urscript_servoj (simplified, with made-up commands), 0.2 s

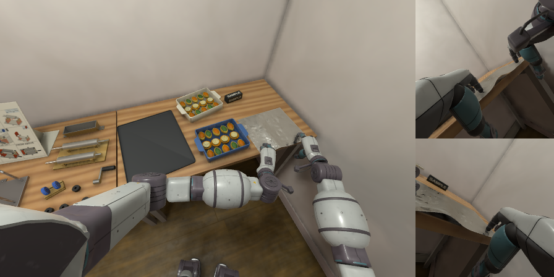R joints 9 25 1 94 22 -20 2, 698 -404 783, 56 -1 -83, 83 0 56, 67, tips 22 -1 154, 22 118 154, 9 54 93. L joints 44 8 -84 89 -38 -79 90, 599 -210 783, 56 0 -83, -83 1 -56, 67, tips 22 1 153, 21 -118 154, 9 -54 93. Torso joints 548. Base. Head 9 53. Camera 127 12 1519, 59 9 -80, 15 -99 0
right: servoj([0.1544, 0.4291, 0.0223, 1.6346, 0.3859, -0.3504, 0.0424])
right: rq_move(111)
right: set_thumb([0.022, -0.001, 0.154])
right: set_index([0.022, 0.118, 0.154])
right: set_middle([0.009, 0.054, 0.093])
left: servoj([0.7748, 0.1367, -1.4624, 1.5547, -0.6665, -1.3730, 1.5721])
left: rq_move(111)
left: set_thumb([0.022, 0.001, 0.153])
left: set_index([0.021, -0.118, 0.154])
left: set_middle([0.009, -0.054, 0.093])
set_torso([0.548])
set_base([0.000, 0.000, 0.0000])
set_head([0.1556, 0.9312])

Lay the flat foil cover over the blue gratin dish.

right: servoj([0.1220, 0.4500, 0.0327, 1.6574, 0.4028, -0.3558, 0.0491])
right: rq_move(144)
right: set_thumb([0.022, -0.002, 0.153])
right: set_index([0.022, 0.108, 0.155])
right: set_middle([0.009, 0.055, 0.093])
left: servoj([0.7640, 0.1244, -1.4718, 1.5655, -0.6748, -1.3977, 1.5644])
left: rq_move(117)
left: set_thumb([0.022, 0.002, 0.153])
left: set_index([0.021, -0.113, 0.155])
left: set_middle([0.009, -0.054, 0.092])
set_base([0.000, 0.000, 0.0001])
